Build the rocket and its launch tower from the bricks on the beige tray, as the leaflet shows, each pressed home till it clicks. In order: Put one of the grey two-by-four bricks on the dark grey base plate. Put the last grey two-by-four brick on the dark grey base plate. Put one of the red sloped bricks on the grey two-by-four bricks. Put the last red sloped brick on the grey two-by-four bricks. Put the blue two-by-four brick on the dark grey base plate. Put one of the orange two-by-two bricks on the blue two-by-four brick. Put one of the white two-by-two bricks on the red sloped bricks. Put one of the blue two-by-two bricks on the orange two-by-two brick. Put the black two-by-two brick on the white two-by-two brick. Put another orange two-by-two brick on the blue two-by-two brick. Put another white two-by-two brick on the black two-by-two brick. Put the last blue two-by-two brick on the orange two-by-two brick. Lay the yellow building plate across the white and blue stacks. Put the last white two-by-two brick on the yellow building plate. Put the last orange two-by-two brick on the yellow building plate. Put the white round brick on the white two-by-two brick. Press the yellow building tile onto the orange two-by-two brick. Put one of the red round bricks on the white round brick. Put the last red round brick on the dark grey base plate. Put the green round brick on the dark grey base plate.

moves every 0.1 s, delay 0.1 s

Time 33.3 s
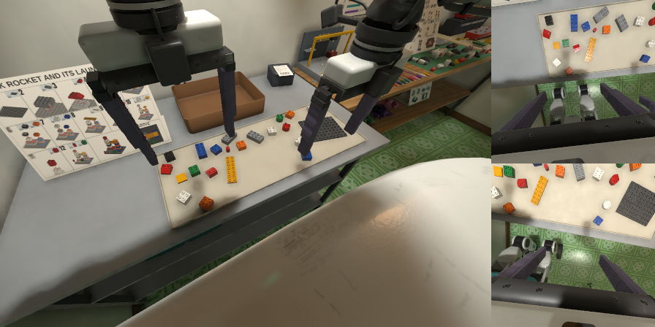C553 R545570318500600500588500548128e616513296 L476558301500600500588500548128e416508260 E472552

hold
E510500
E534499
E567499
E598499
E617498
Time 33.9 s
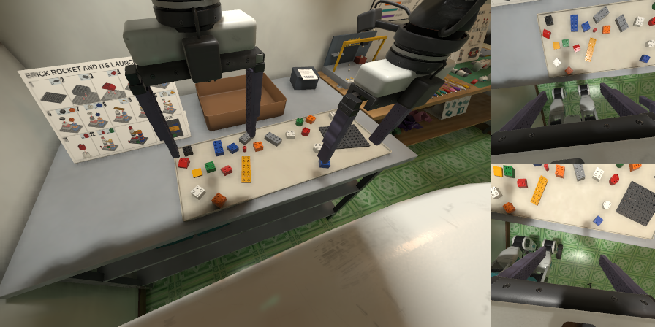C552 R564571305500600500596500526128e628513268 L494558305500600500596500527128e425508279 E485552

E618498
E602498
E570499
hold
hold
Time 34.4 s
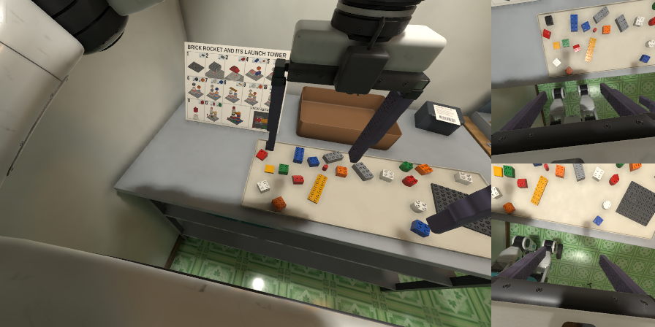C552 R592571265500600500597500477128e631514202 L530558299500600500597500478128e458508308 E513552

hold
hold
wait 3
B500500498
B500500493
B500500486
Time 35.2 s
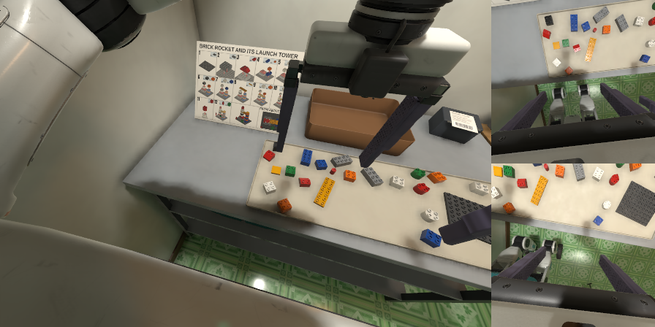C552 R593571264500600500597500476128e631514200 L532558298500600500597500476128e459508309 E514552

B500500478
B500500471
B500500464
R500500499 B500500458
L501500499 B500500452
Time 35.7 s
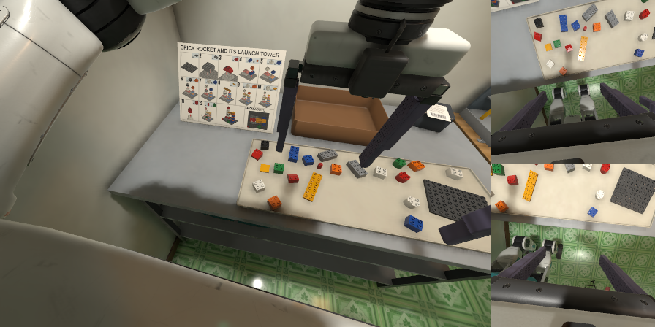C552 R593571264500600500597500476128e631514200 L532558298500600500597500476128e459508309 E514552

B500500446
B500500441
R501500500 B500500436
B500500432
B500500428
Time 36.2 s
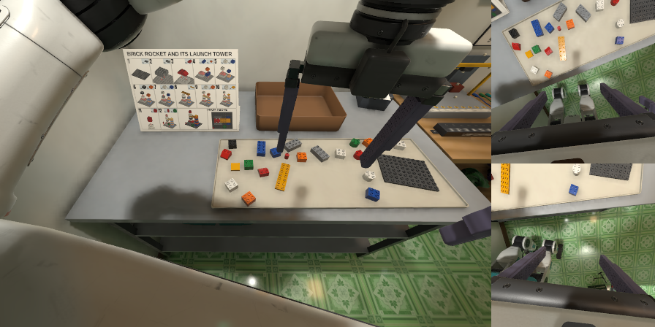C552 R593571264500600500597500476128e631514196 L532558298500600500597500476128e462508309 E514552

R500500499 B500500424
B500500421
B500500420
B500500419
B500500417
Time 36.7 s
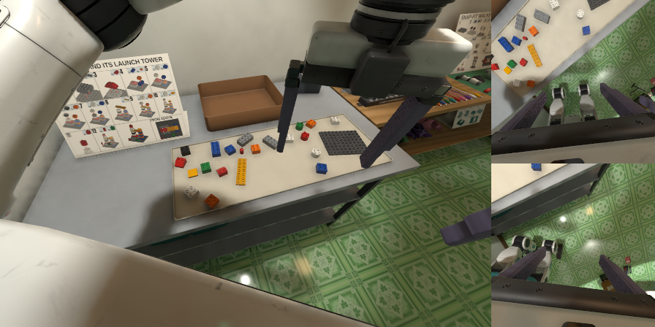C552 R593571263500600500597500476128e631514195 L532558298500600500597500476128e463508310 E514552

L501500500 B500500417
B500500417
L500500500 B500500418
B500500420
B500500423
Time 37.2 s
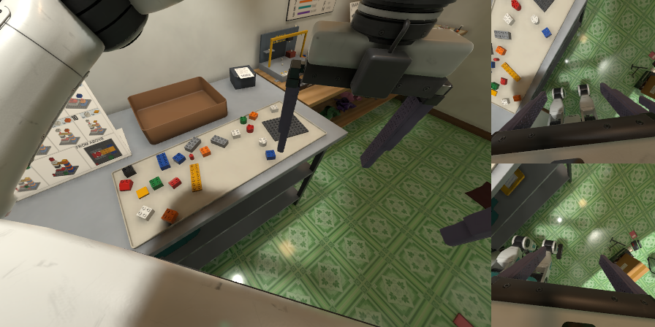C552 R593571263500600500597500476128e631515195 L532558298500600500597500476128e463508310 E514552

B500500426
B500500429
B500500433
B500500437
B500500442
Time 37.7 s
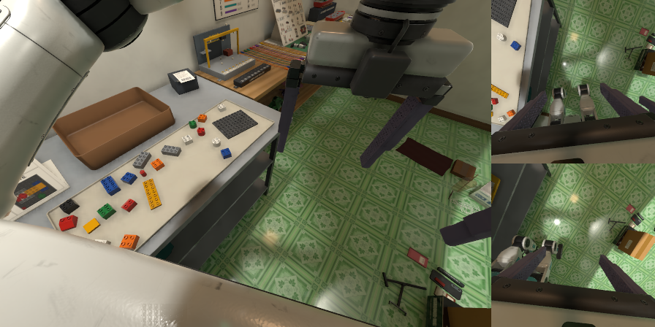C552 R593571263500600500597500476128e631515196 L532558298500600500597500476128e462508309 E514552

L499500500 B500500448
B500500454
B500500460
R500500501 B500500467
B500500474
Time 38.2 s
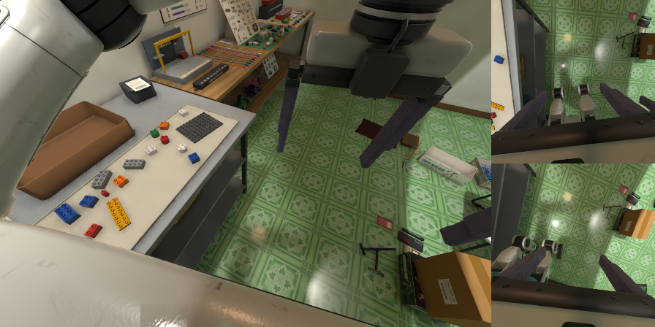C552 R593571263500600500597500476128e631514199 L532558298500600500597500476128e459508309 E514552

B500500481
R499500500 B500500488
R499500501 L499500501 B500500495
B504500499
B511500500
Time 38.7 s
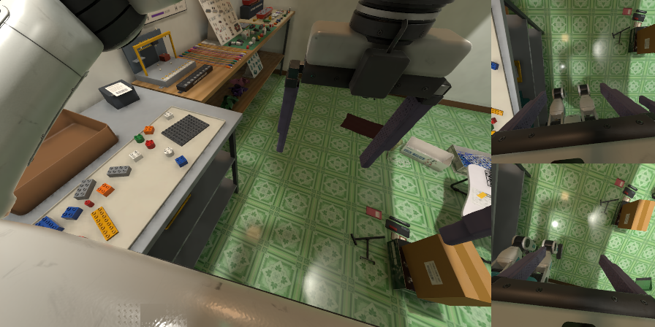C552 R593571264500600500597500476128e631513200 L532558298500600500597500476128e459508309 E514552

B519500500
B528500500
B536500500
B543500500
B549500500
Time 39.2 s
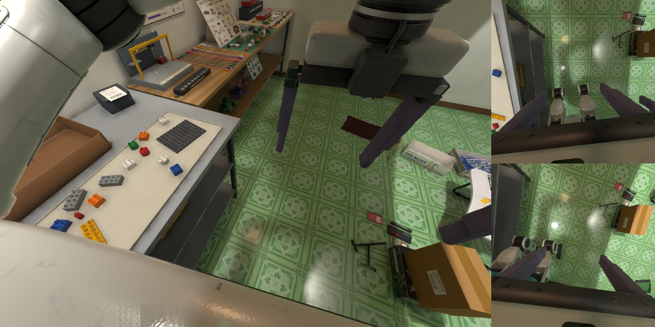C552 R593571264500600500597500476128e631514202 L532558298500600500597500476128e460508311 E514552

B554500500
B559500500
B563500500
B566500500
B569500500
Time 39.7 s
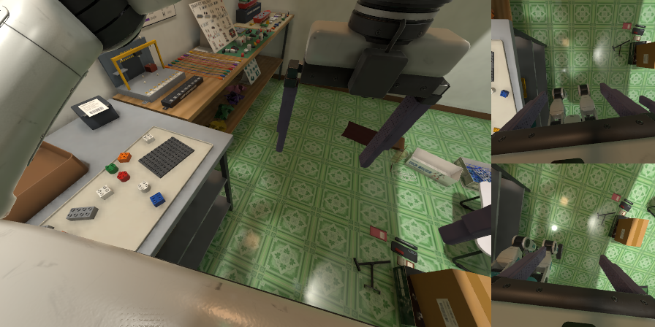C552 R593571264500600500597500476128e632513203 L531558298500600500597500476128e460508312 E514552

B570500500
B570500500
B568500500
B566500500
B564500500
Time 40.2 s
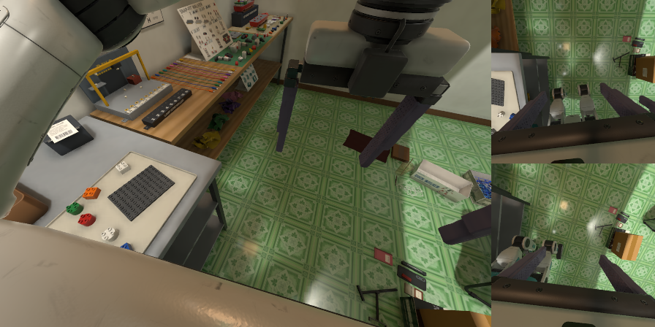C552 R593571264500600500597500476128e632513203 L531558298500600500597500476128e460508312 E514552

B560500500
B555500500
B550500500
B543500500
B536500500
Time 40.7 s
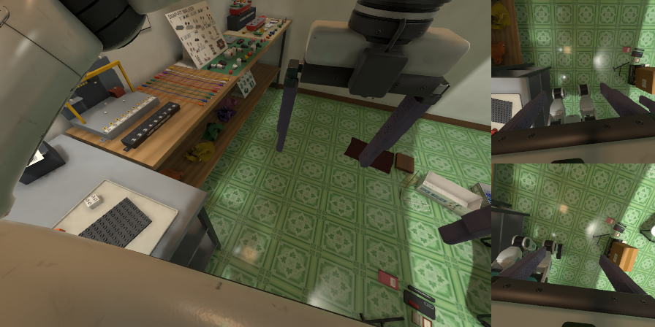C552 R593571264500600500597500476128e631513202 L531558298500600500597500476128e460508311 E514552

B529500500
B521500500
B512500500
hold
B500500504
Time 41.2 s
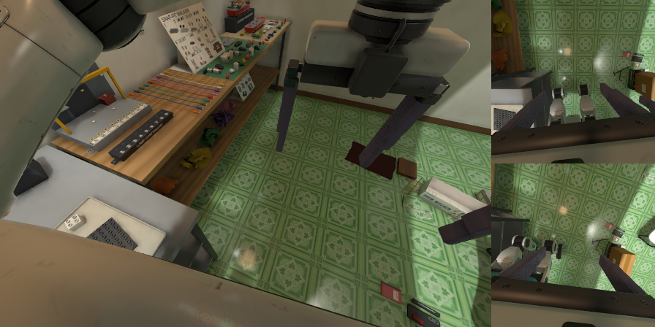C552 R593571264500600500597500476128e631513199 L531558298500600500597500476128e459508308 E514552

B500500511
B500500519
B501500526
B501500533
B500500540
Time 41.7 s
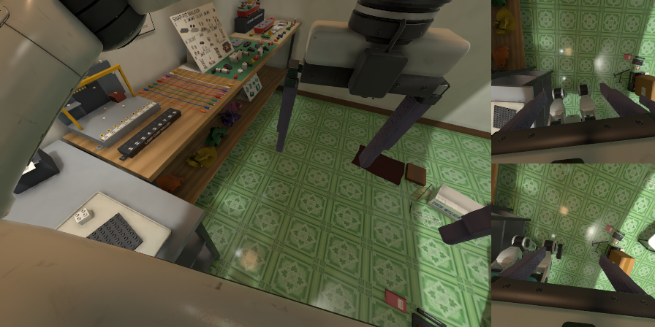C552 R593571264500600500597500476128e631513202 L531558298500600500597500476128e458508308 E514552

B500500547
L499500500 B500500552
R499500501 B500500557
B500500563
B500500568
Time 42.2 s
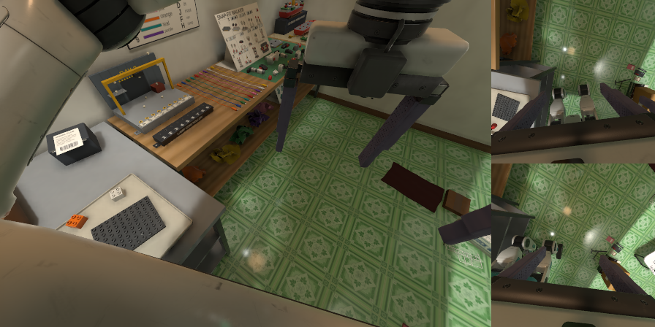C552 R593571264500600500597500476128e631513203 L531558298500600500597500476128e456508308 E514552

B500500572
B500500575
B500500578
L499500500 B500500580
B500500582
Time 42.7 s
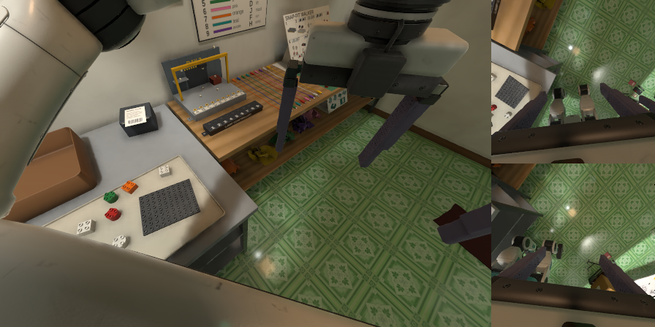C552 R593571264500600500597500476128e631513200 L531558298500600500597500476128e459508309 E514552

B500500582
B500500583
B500500582
B500500581
B500500580
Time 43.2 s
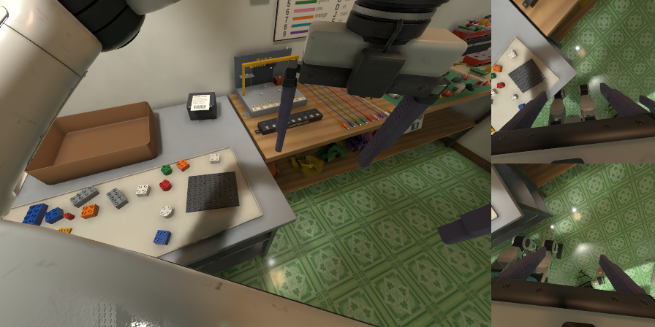C552 R593571264500600500597500476128e631513200 L531558298500600500597500476128e459508309 E514552

B500500578
B500500574
B500500570
B500500566
B500500561
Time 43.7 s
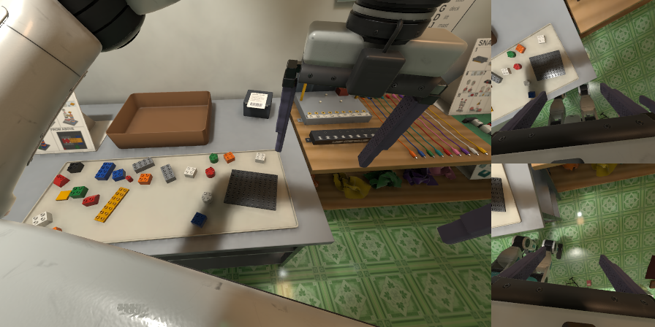C552 R593571264500600500597500476128e631513203 L531558298500600500597500476128e456508308 E514552

B500500556
B500500550
L501500500 B500500544
B500500537
B500500531
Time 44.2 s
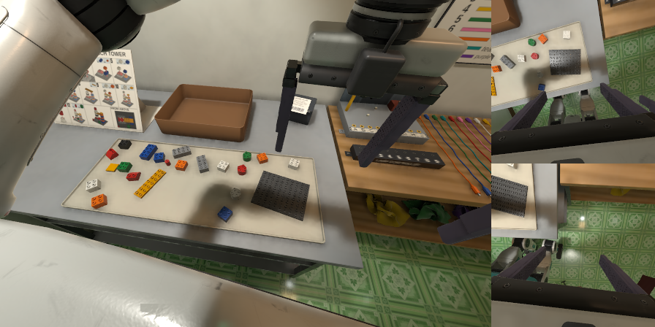C552 R593571264500600500597500476128e631513200 L531558298500600500597500476128e459508309 E514552

R501500499 B500500524
B500500516
L501500499 B500500509
hold
hold
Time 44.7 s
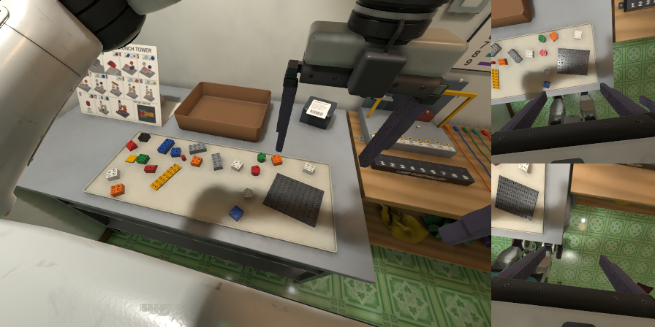C552 R593571264500600500597500476128e631513200 L532558298500600500597500476128e459508309 E514552

hold
hold
R501500500500501500500
R503500500500502500500
R506501501501503501500e500504496
R508502501501504501500e501506493
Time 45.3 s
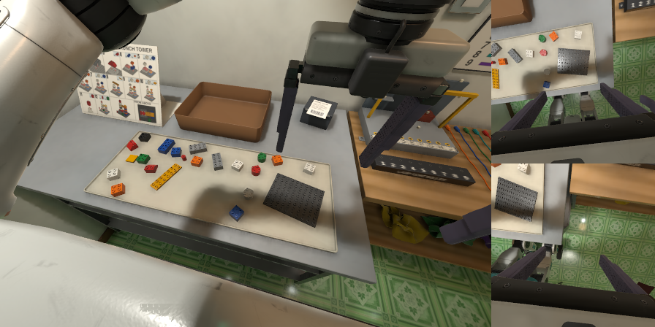C552 R594571264499600501596501473128e631514199 L532558298500600500597500476128e459508309 E514552

R510502501501505501500e502509492
R511502501501507502500e502512493
R512504502502507502500e501512492
R513505503502507502500e501513494
R512506503501508503500e502515495
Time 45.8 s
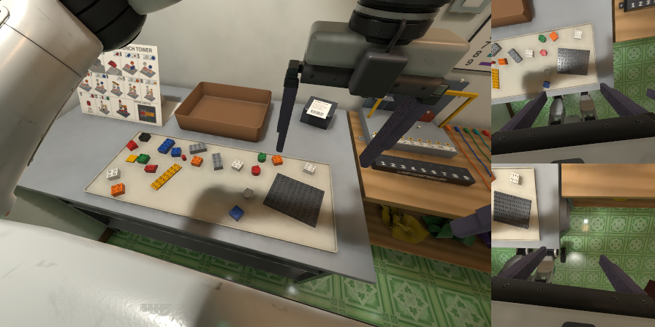C552 R600573265496600504592505462128e632521195 L532558298500600500597500476128e459508309 E514552

R512508504501508503500e502517497
R511510505501507503500e502518499
R509511506501506503500e503521501
R507511508501506503500e504520504
R505512510500505503500e502520507
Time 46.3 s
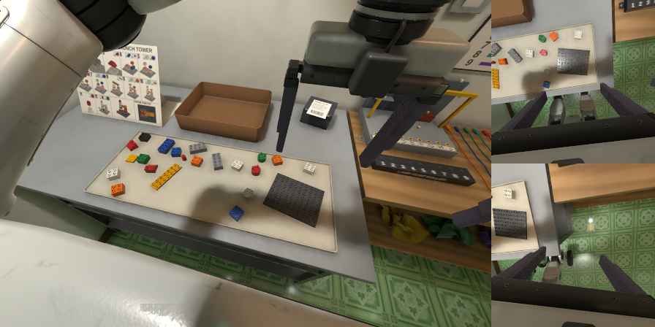C552 R606578268490599507586512450128e633532195 L532558298500600500597500476128e459508309 E514552

R504513511499504502500e503519512 Le499500500
R502512512499502501500e503518515
R500510514499501500500e503515517
R499511515e502511518
R499508515499500499500e501509520
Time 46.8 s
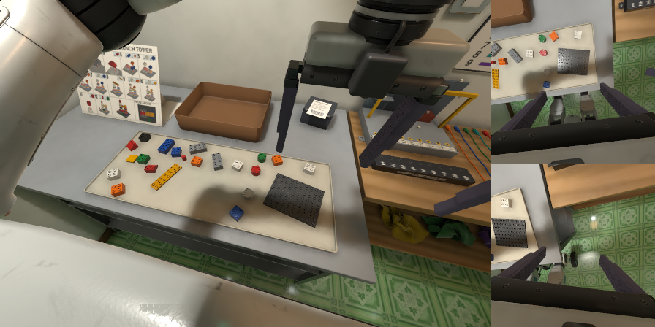C552 R607584275487599505583513446128e634541203 L532558298500600500597500476128e459508309 E514552

R499507515499500498500e501505519
R499506515499499497500e500501521
R500504514499499496500e500500519
R500502512499499496500e500497517
R500501511499499496500e500496515
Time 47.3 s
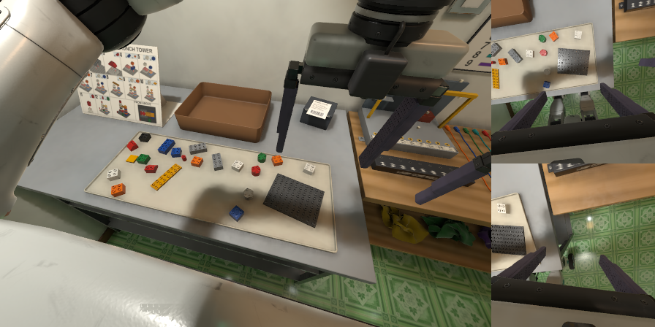C552 R606587283493600502585507447128e634542214 L532558298500600500597500476128e459508309 E514552

R501500510499499496500e499497515
R502500508499499496500e499498512
R501500506499499497500e499497510
R501499505e500497505
R501499503500500498500e500498503
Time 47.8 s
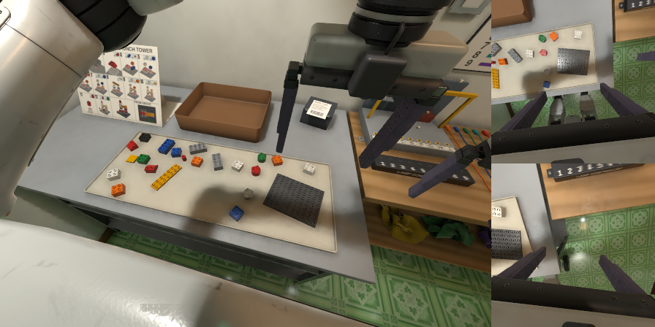C552 R607587287499600500586501448128e634541220 L532558298500600500597500476128e459508309 E514552

Re500497502
hold
hold
hold
L498502501
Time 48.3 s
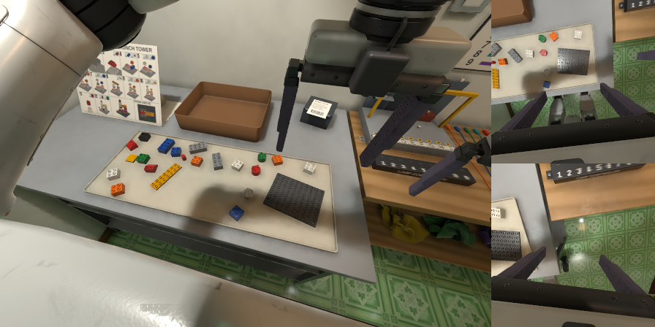C552 R607587287500600500586500448128e634539221 L532558298500600500597500476128e459508309 E514552

L490510508500498500500e487495502
L480519517500495500460e475499506
R499500501 L471526525500493500460e466509510
L465532530500491500460
L462535532500491500500
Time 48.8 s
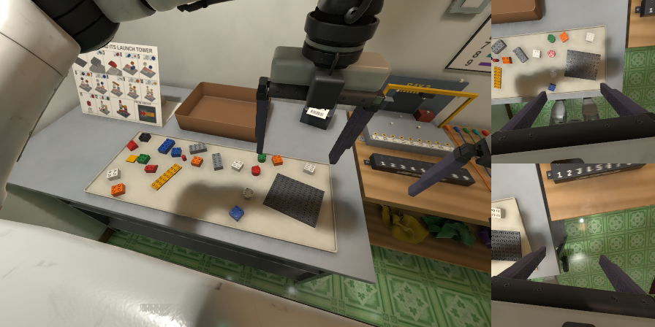C552 R607587288500600500586500448128e634539220 L522567306500600500599500484120e450509311 E514552

L461537533500491500460
L461537533500490500460
L460537533500490501500
L460537533500491501500
L461537533500491500500
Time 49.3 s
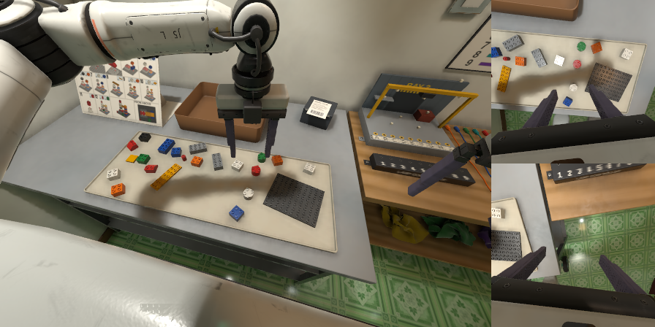C552 R607587288500600500586500448128e634539220 L498590326500600500600500504054e424524314 E514552

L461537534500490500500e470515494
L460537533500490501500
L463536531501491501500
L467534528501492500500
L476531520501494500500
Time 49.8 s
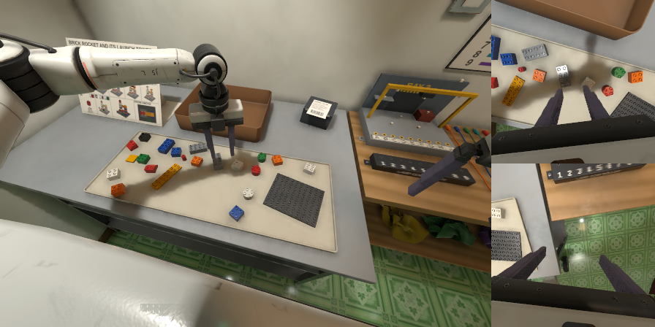C552 R607587288500600500586500448128e634539221 L477610343500600499598500521049e410533310 E514552

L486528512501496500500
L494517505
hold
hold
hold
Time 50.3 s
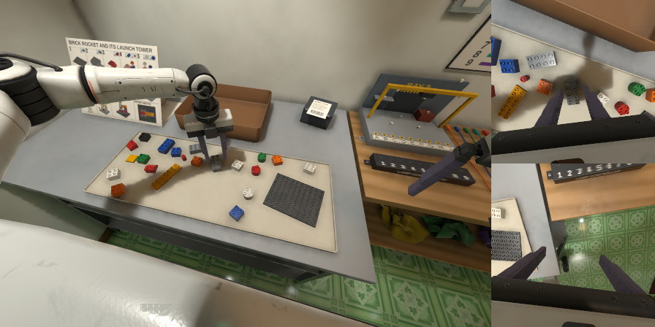C552 R607587288500600500586500448128e634539221 L473617346500600500597500525049e409537310 E514552

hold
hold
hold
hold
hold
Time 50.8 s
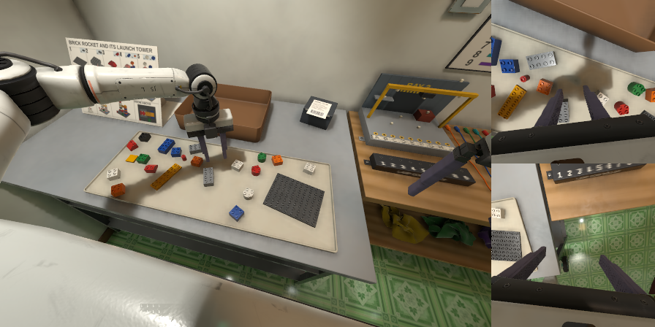C552 R607587288500600500586500448128e634539221 L473617346500600500597500525049e409537310 E514552

hold
L500499498
L496497487500503500500
L491494474500505500500
L487492464499507500500
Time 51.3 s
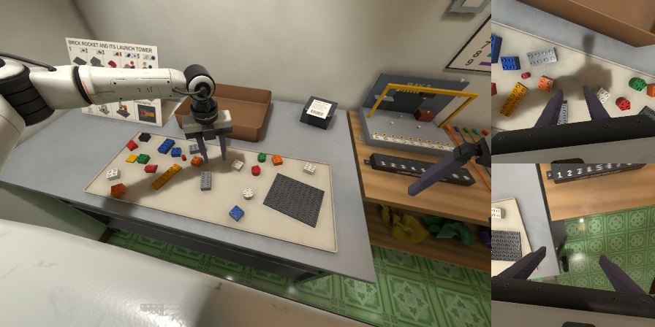C552 R607587288500600500586500448128e634539221 L471616340500600500598500521049e405536308 E514552

L486493461499508500500
L488502467499506500500
L492510477499504500500
L496509488
hold
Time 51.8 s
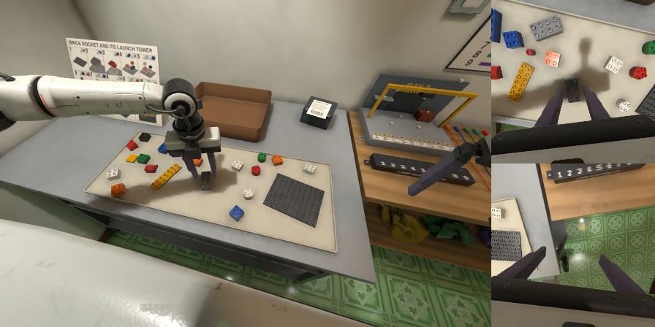C552 R607587288500600500586500448128e634539221 L467617326500600500599500511049e396536303 E514552

hold
hold
L500507500
L500513500
L500513500
L500510500
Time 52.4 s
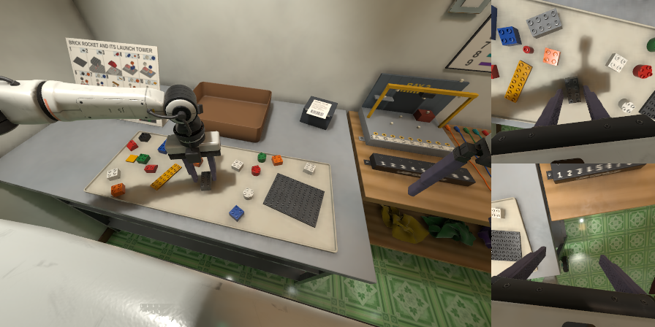C552 R607587288500600500586500448128e634539221 L466621326500600499599500511049e396538303 E514552

L500506500
L500502500e502498501
Le501495501
hold
hold
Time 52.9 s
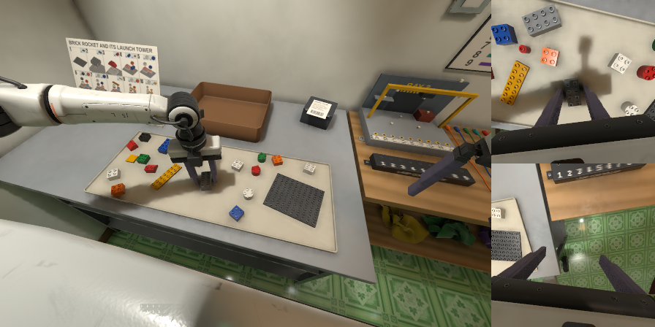C552 R607586288500600500586500448128e634539221 L466622326500600499599500511049e397537303 E514552

hold
hold
L500501500500500501460
L500500500500500501460
L500500500500500500460
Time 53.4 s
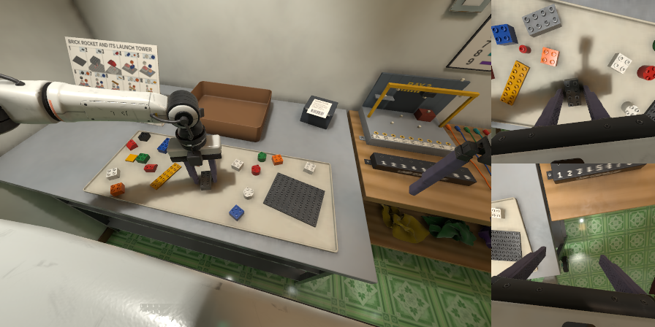C552 R607586288500600500586500448128e634539221 L466622326499600499599501511049e397537303 E514552

hold
hold
L500500500500500500468
hold
hold
L503493499
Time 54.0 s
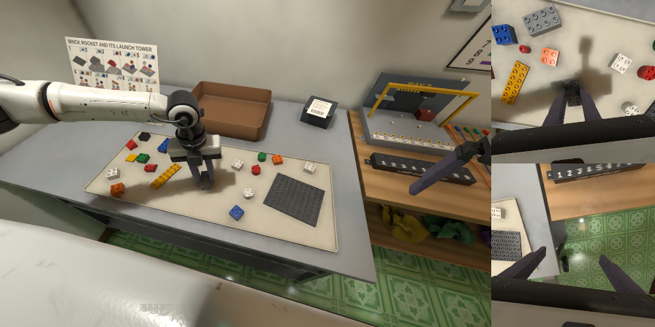C552 R607586288500600500586500448128e634539221 L466622326500600499599500511031e397537303 E514552

L509482499
L522477498500494500500
L539482496500484500500
L551490495500477500500
L556496494500475500500
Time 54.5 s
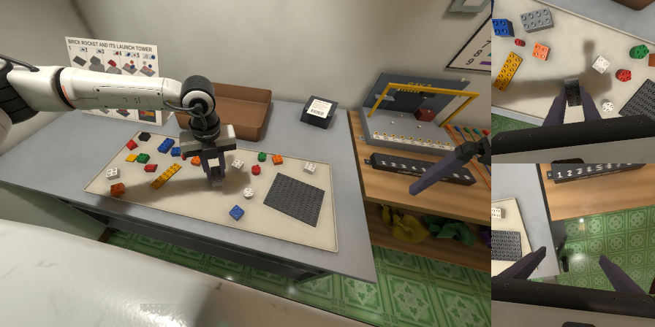C552 R607586288500600500586500448128e634539221 L479614324500600499596501527031e404534308 E514552

L557498493500474500500
L557499493501474499500
L556500494501474499500
L556500494501474499500
L554501494500475499500
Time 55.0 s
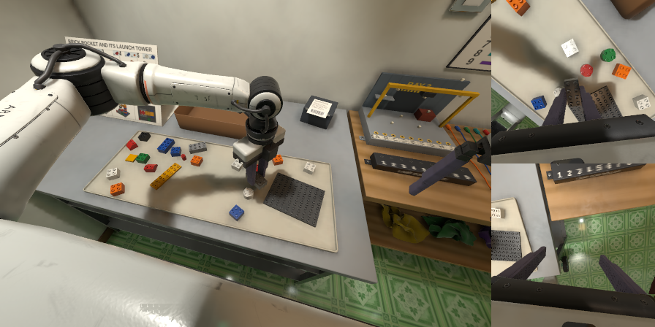C552 R607586288500600500586500448128e634539221 L513613321499600499568501573031e440536316 E514552

L550503495500477499500
L539507496501482499500
L526512498501489499500
L514512500501495499500
R500500500 L505506500
